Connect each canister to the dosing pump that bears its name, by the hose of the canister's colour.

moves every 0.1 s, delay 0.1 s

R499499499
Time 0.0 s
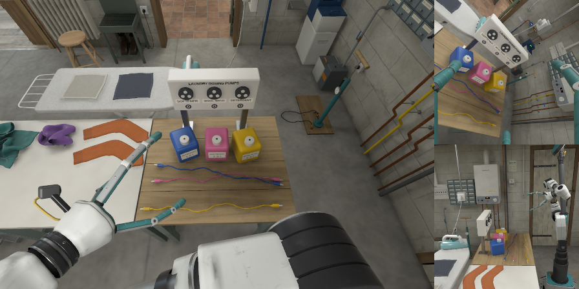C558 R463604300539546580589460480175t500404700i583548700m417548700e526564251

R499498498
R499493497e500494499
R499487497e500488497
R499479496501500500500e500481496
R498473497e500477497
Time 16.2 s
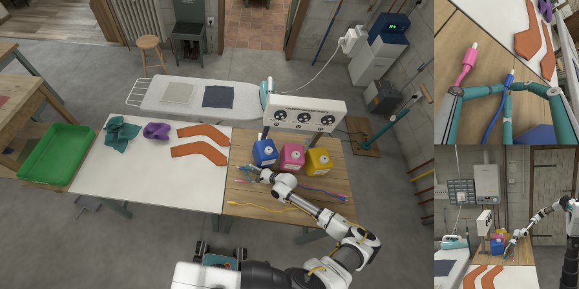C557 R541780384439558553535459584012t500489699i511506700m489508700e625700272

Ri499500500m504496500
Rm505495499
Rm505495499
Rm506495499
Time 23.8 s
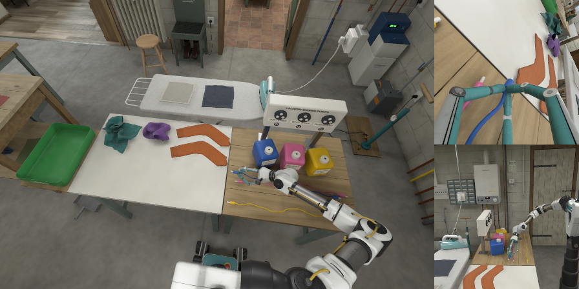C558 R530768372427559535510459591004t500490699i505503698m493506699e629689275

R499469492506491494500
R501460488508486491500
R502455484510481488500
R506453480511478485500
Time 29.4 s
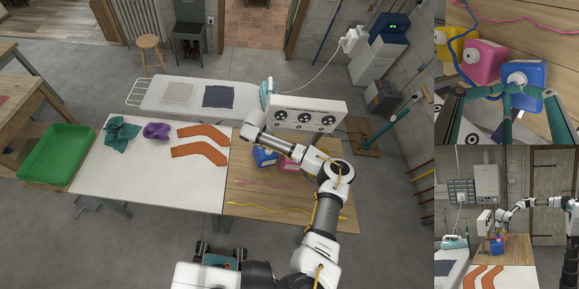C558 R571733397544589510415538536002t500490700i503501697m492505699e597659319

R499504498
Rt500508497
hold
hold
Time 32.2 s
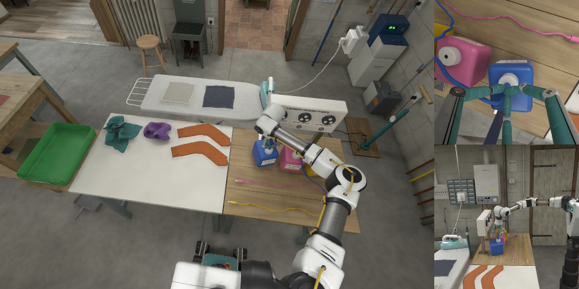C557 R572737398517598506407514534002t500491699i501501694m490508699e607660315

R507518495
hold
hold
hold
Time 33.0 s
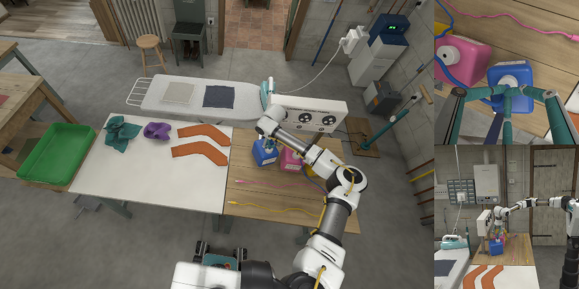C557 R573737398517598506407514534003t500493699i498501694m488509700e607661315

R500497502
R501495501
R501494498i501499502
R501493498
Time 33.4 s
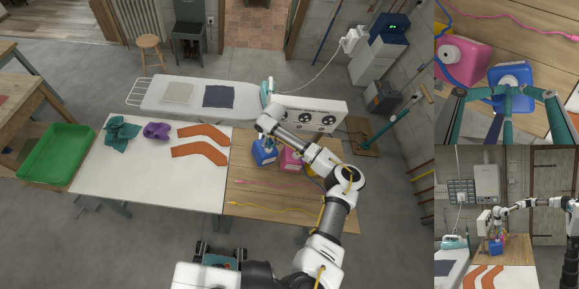C558 R572736398517598504407515534002t500494699i501502696m490509700e605660315

hold
hold
hold
hold
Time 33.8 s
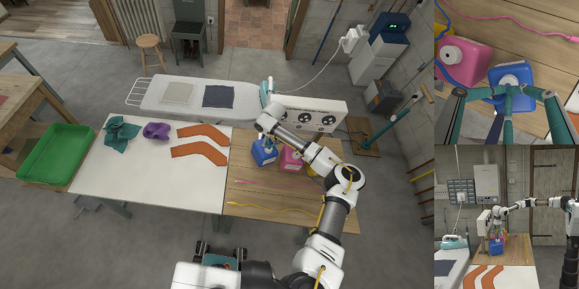C558 R571736397517598503407515534003t500493699i502503698m491509701e604659314

hold
hold
hold
hold
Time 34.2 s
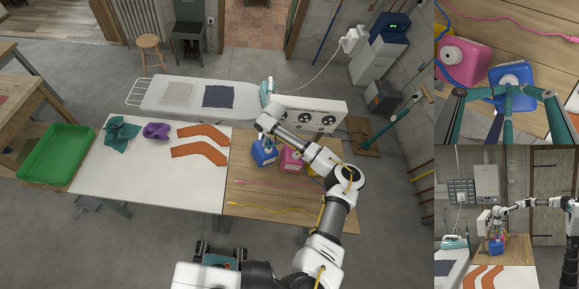C558 R571735397517598503407515534001t500494699i503502698m492508700e604659315

hold
hold
hold
hold
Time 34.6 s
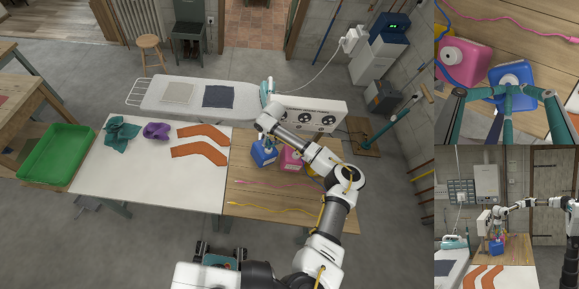C558 R571735397517598503407515534001t500493699i503502698m492508700e604659315

hold
hold
hold
hold
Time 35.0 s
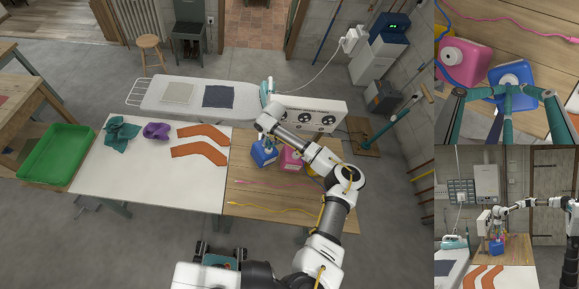C558 R571735397517598503407515534001t500493699i503502698m493507700e604659315

hold
hold
hold
Rt500505499
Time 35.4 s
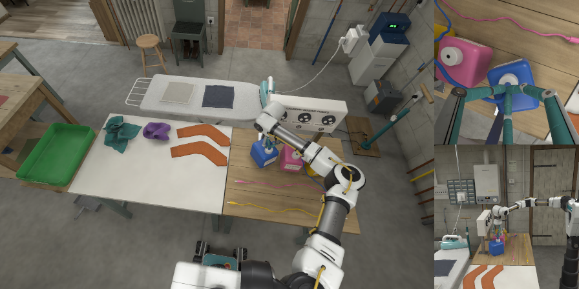C558 R571735397517598503407515534001t500492699i503502698m493507700e604659315

Rt500500499i503501500m501496498
Rt500493500i510505501m494501499
Rt500489500i513508502m490503500
Rt500490501m489504501
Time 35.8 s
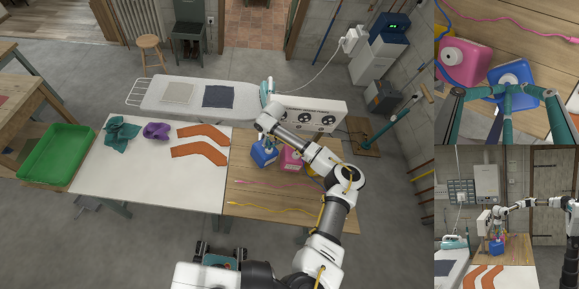C558 R571735398517598503407515534015t500485699i512506699m489507699e603659315

Rt500493501
Rt500496500m498501500
hold
hold
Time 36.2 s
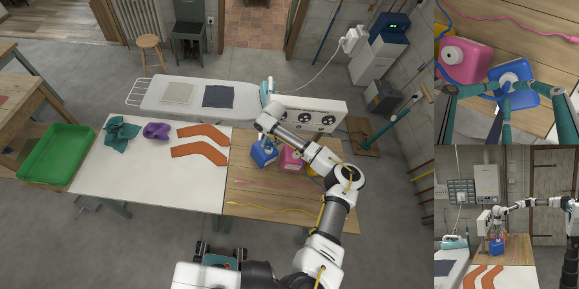C558 R571735398517598503407515534028t500478699i516510700m483510699e603659315

R497498497t500501500
R495496495
R491491491
R488486486t500502500
R488478478502498499500
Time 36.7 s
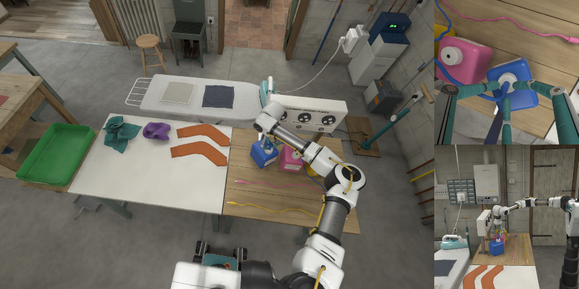C558 R570734396517598503407515534027t500479699i516510700m483510699e604658314

R493471469503495498500
R504464460506491495500e534484473
R516460453508488491500e541479465
R529460447510486488500
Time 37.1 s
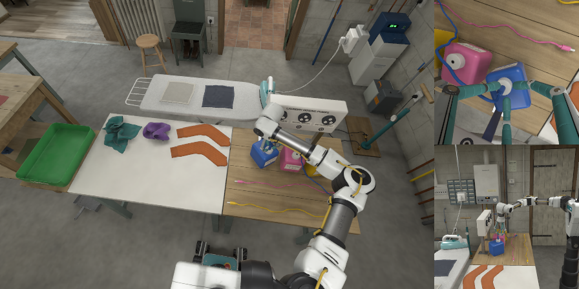C558 R569725387520598509406517529026t500481699i516510700m483510699e613654307

R540465444510486486500
R549473444509489485500
R555483446508492485500
R560495450505497485500
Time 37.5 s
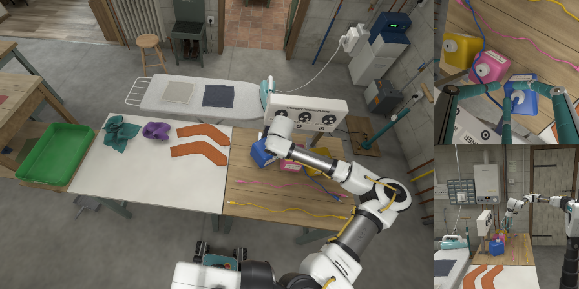C558 R582713372532592524406528518026t500481699i516510700m483510699e628649290

R563505453503501486500e532506443
R565513456501504487500e528507445
R566518458500506487500
R565524459498507487500
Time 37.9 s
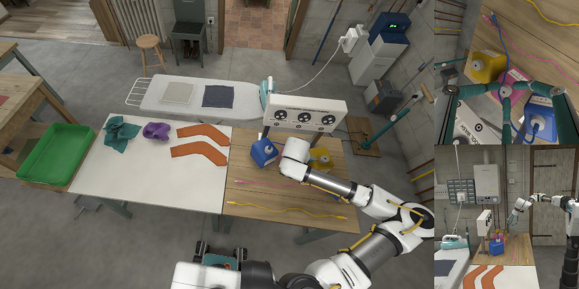C558 R603716358545585527411541520026t500481699i516510700m483510699e637653274

R562530462496507486500
R556539465493506485500
R548549469490504484500
R539560475487502484500e499519500
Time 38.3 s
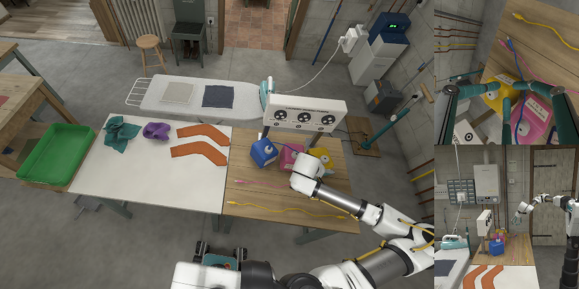C557 R623725346559579519419554523026t500481699i516510700m483510699e640657264

R531569480485500483500e493523515
R524575485484499483500e488528526
R519577488484498484500e483532533
R515571492486499486500e481532534
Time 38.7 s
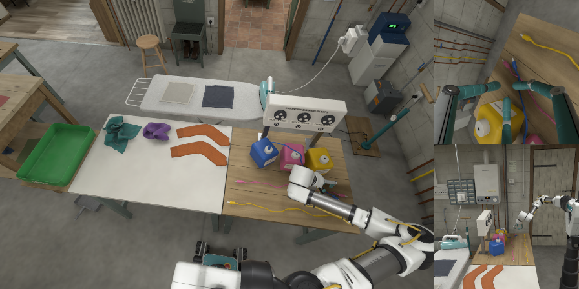C557 R635747339572569507431571513026t500481699i516510700m483510699e637666271

R512561494488500488500
R508545497491500491500
R505531498494501494500
R502516499
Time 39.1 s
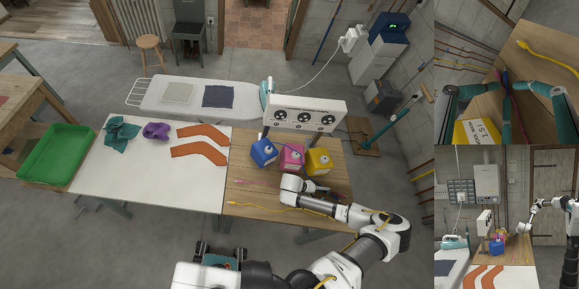C558 R639765337580560499440580503026t500481699i516510700m483510699e631674280

hold
R499502499
hold
hold
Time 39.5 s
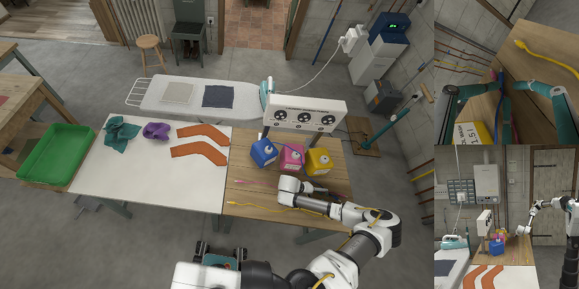C558 R640768337581558497442581502026t500481699i516510700m483510699e630675281

hold
R507499501500504500500
R516500503500509500500
R528502506500515500500
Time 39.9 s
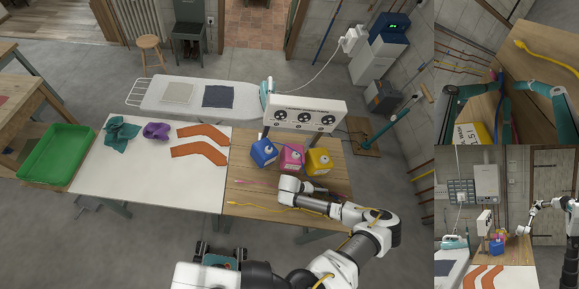C558 R643768337581558493442581505026t500481699i516510700m483510699e630675282

R537503508500520500500
R544503510500524500500
R545504510501525500500
R541506508501522500500e485506520
